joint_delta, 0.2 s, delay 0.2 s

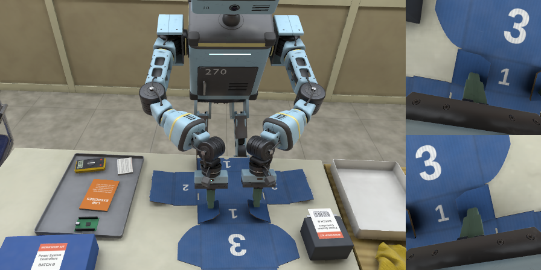R joints 102 13 -88 60 64 -70 52, 674 -91 40, 31 0 -95, 0 -100 0, 0. L joints 103 10 -88 59 64 -70 53, 671 70 41, 31 0 -95, 0 -100 0, 0. Torso joints 401. Base. Camera 1419 -144 934, -78 2 -62, 2 100 1

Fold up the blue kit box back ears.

R478477498457489525488501 L478476498455489525487501 B500500500
